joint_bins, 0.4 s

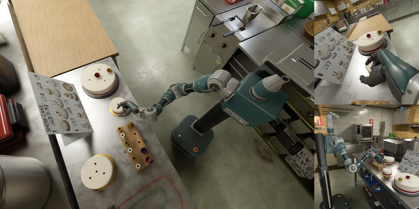R joints 5 33 8 111 -27 -94 130, 483 -520 963, 70 -45 -55, -54 -84 1, 23, tips 15 20 124, 15 73 125, 7 43 75, -10 40 66, -21 39 59. Torso joints 708. Base. Camera 619 -181 1822, -35 -21 -91, -65 75 8

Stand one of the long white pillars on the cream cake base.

145 113 93 137 114 121 125 61 128 128 128 128 128 128 128 128 128 128 128 128 128 128 128 128 128 128 128
